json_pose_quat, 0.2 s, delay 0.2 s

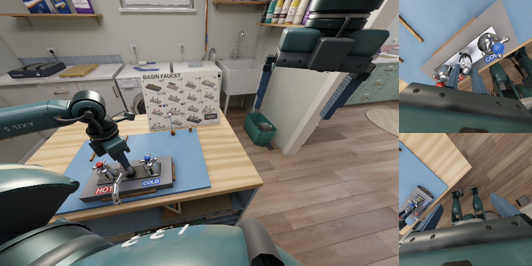R 388 -66 358, 0 0 -100, 0 -100 0, 110. L 283 359 125, 0 0 -100, -35 -94 0, 26. Base. Camera 109 28 490, 71 25 -66, 33 -94 0
{"right": {"position": [0.388, -0.066, 0.358], "rotation": [0.000, -1.000, 0.000, 0.000], "gripper": 0.110}, "left": {"position": [0.283, 0.359, 0.125], "rotation": [0.000, -0.984, 0.179, 0.000], "gripper": 0.026}, "base": [0.000, 0.000, 0.000]}

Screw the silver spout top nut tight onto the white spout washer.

{"right": {"position": [0.388, -0.066, 0.357]}, "left": {"gripper": 0.041}}
